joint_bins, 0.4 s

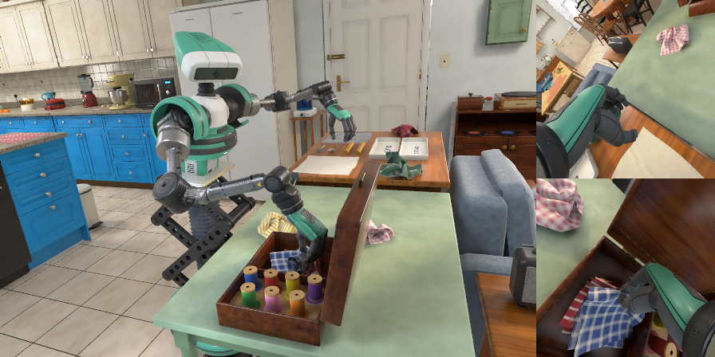R joints 39 51 -13 81 52 -79 1, 560 -447 57, -20 0 -98, 98 0 -20, 0, tips 14 39 125, 21 51 126, 4 51 125, -12 47 122, -28 49 110. L joints 80 70 -60 114 81 -68 14, 517 230 209, -1 0 -100, -87 49 1, 50, tips 15 -14 124, 21 -79 125, 4 -79 125, -13 -80 121, -27 -81 109. Torso joints 219. Base. Camera 812 -1269 564, -37 87 -32, 93 36 -9

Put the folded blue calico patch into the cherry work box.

135 123 123 118 125 129 125 1 128 128 128 128 128 128 128 128 128 128 128 128 128 128 128 128 128 128 128 128 128 128 134 128 128 128 128 128 128 128 128 128 128 128 128 128 128 128 128 128 128 128
